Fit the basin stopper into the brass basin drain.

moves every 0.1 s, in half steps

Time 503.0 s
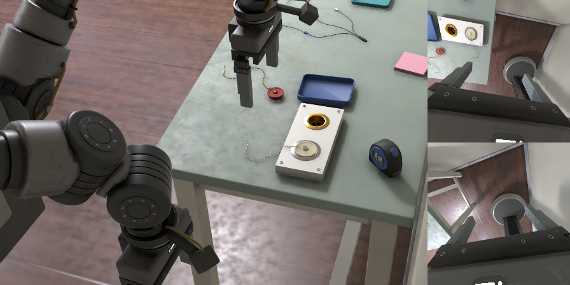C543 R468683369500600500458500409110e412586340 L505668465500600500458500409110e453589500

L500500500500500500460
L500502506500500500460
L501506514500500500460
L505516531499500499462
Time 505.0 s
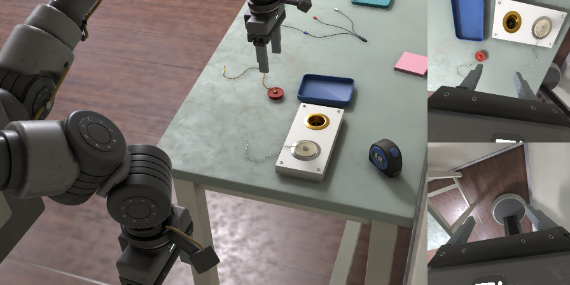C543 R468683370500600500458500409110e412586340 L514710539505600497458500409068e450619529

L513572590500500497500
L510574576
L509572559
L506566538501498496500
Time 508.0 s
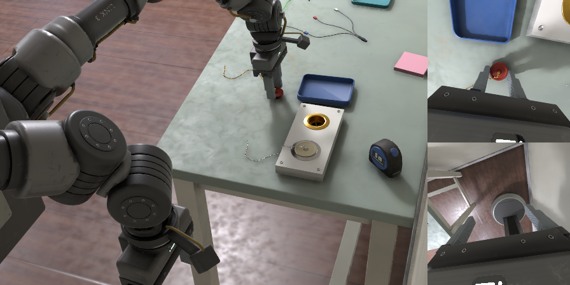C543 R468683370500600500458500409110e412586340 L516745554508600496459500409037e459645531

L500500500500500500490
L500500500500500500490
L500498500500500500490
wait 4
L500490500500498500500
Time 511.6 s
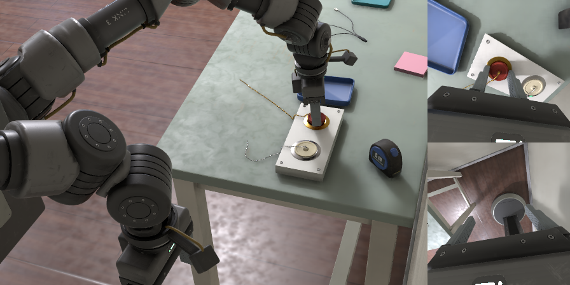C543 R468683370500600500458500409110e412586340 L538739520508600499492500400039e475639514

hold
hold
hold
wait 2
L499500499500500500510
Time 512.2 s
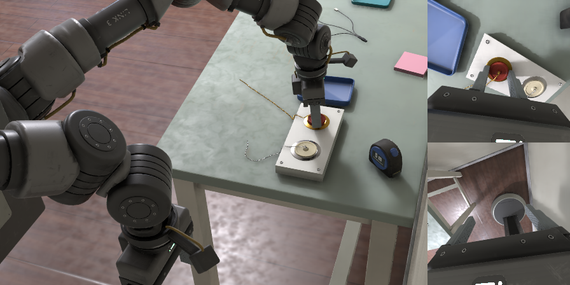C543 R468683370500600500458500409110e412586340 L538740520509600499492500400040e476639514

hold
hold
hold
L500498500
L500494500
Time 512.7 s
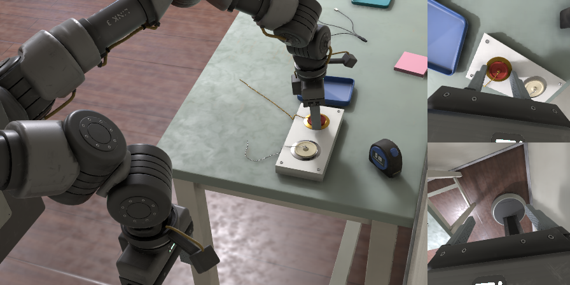C543 R468683370500600500458500409110e412586340 L538740520509600499492500400050e475639514

L500490500
L500488500
L500490500
hold
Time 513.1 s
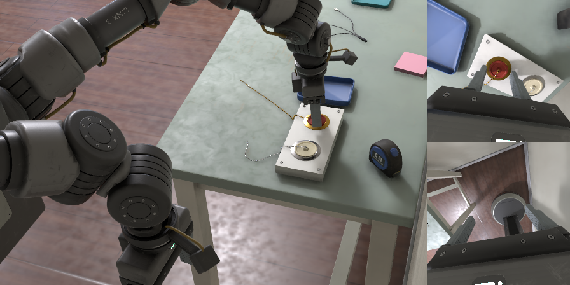C543 R468683370500600500458500409110e412586340 L538738520509600499492500400050e475638514

hold
hold
L497498500500500500474
hold
hold
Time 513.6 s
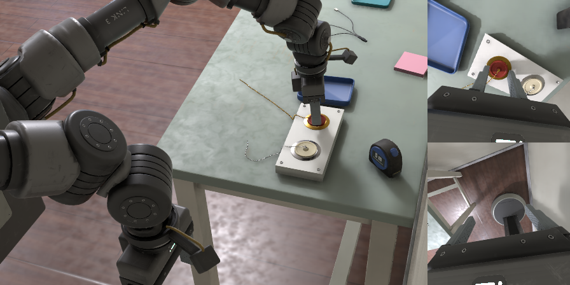C543 R468683370500600500458500409110e412586340 L538737520509600499492500400033e475638514

L500500500
hold
hold
L500500500
L500502500
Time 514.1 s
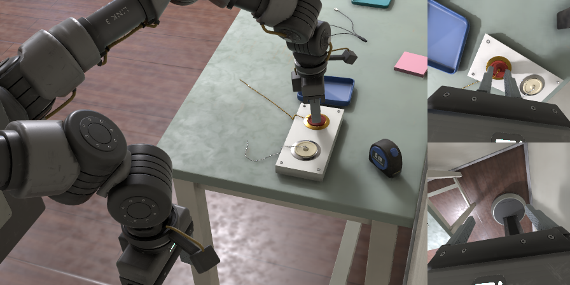C543 R468683370500600500458500409110e412586340 L538738520509600499492500400024e475638514

L500506500
L499510499
L499512499
L500514500
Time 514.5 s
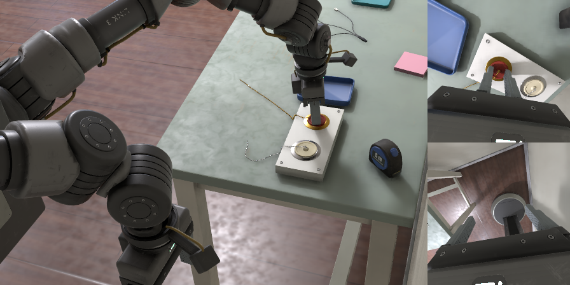C543 R468683370500600500458500409110e412586340 L538739520509600499492500400024e475639514

L500512500
L500514500
hold
hold
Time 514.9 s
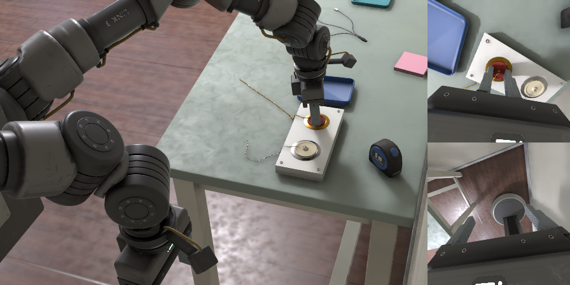C543 R468683369500600500458500409110e412586340 L537740520509600500492500400024e476640514

L500510500
L500504500
L500496500
L500486500
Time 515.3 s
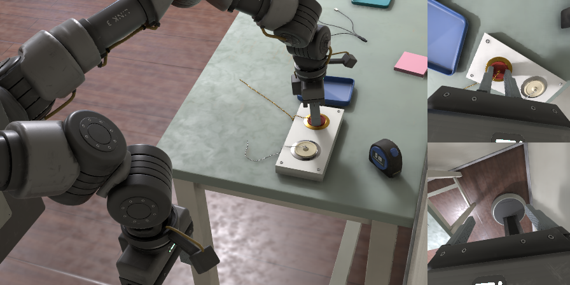C543 R468683370500600500458500409110e412586340 L538740520508600500492500400024e476639514

L500482500
hold
L499494499
hold
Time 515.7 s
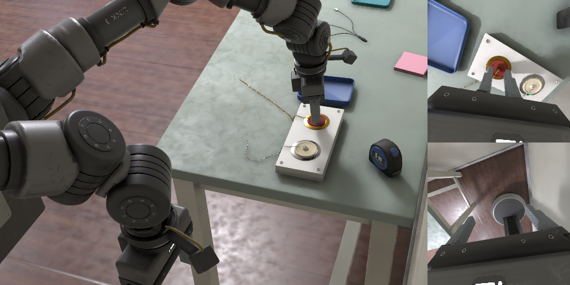C543 R468683369500600500458500409110e412586340 L537737520509600499492500400024e475638514

hold
L500492500500500500540
L500478500500500500540
L499458499500500500540
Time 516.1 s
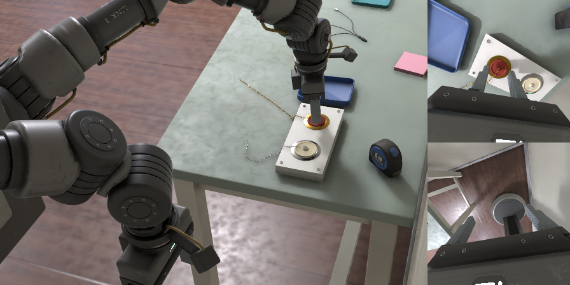C543 R468683370500600500458500409110e412586340 L538735520509600499492500400048e475637514

L499444499500500500527
L497432500
L497428500
L497434500
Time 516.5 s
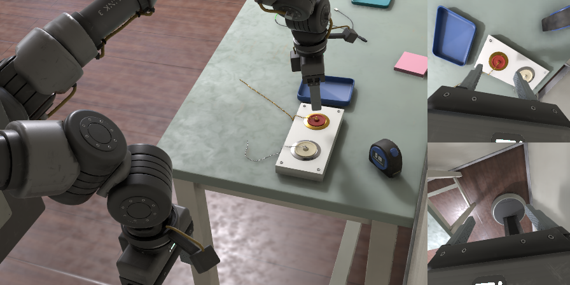C543 R468683370500600500458500409110e412586340 L537722520509600499492500400068e472631515

L496448499
L497464500
L499478499
L500488500
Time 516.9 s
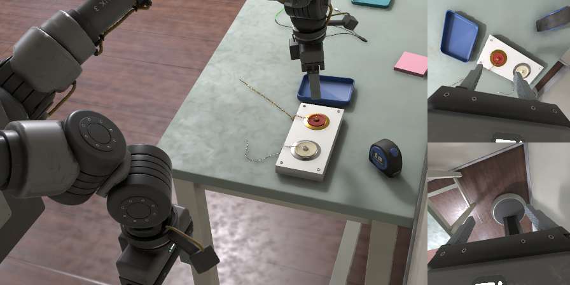C543 R468683370500600500458500409110e412586340 L537716520509600499492500400068e470626515

hold
hold
hold
hold
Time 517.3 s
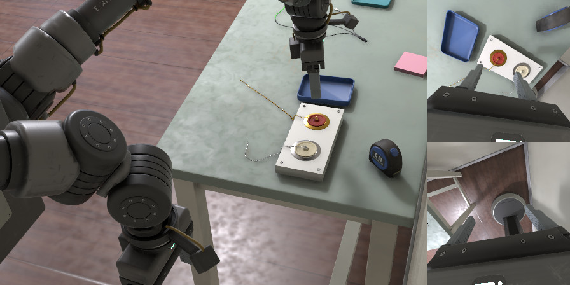C543 R468683370500600500458500409110e412586340 L537715520508600499492500400068e471626515

hold
hold
hold
hold
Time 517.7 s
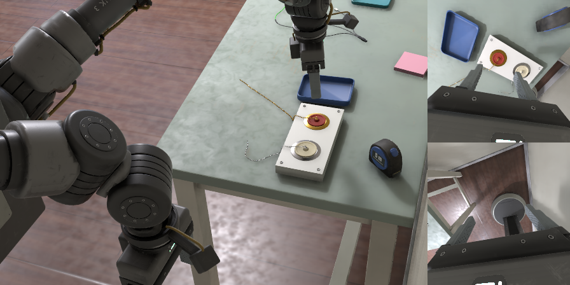C543 R468683370500600500458500409110e412586340 L537715520508600499492500400068e471626515

done
